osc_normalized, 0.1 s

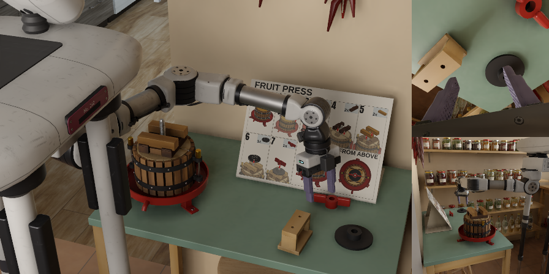R 556 -519 120, -12 -16 -98, 81 -59 -1, 64. Base. Camera -825 -750 1113, 80 32 -51, 36 -93 -3

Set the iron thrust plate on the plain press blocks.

[-0.005, -0.142, -0.071, -0.026, 0.027, -0.063, -0.16, 0.000, 0.000, 0.000]
